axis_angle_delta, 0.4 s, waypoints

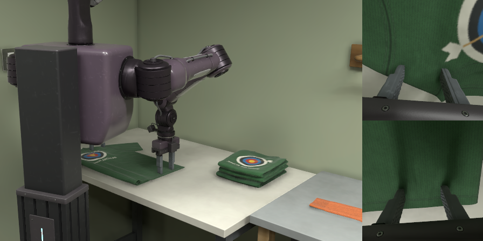R 463 -99 794, 0 0 -100, 94 -34 0, 54. L 607 293 794, 0 0 -100, -94 34 0, 54. Base. Camera -1099 -752 1422, 91 34 -25, 36 -93 2

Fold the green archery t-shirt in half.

right position: 0.0 0.0 -0.2; rotation: -0.75 -0.40 -0.53 0.1; gripper: 4.9
left position: 0.0 0.0 -0.2; rotation: -0.98 -0.06 -0.17 0.3; gripper: 5.1
base: 0.0 0.0 0.0
